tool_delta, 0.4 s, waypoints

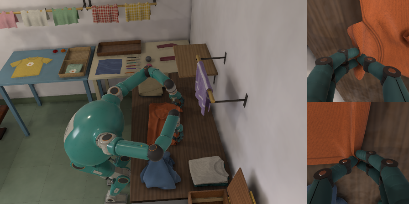R 99 1349 1115, 10 99 0, 99 -10 5, 0, tips 0 -9 146, 12 4 147, -12 5 147. L 141 1315 1414, 36 93 6, -90 33 28, 0, tips 0 7 145, 12 -7 146, -12 -6 147. Base. Camera 2170, -3 67 74, 100 5 0

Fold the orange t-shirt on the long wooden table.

R501489492493500500500t500516492i500488494m500487494 L504519473505501483500t500485493i500511495m500513494
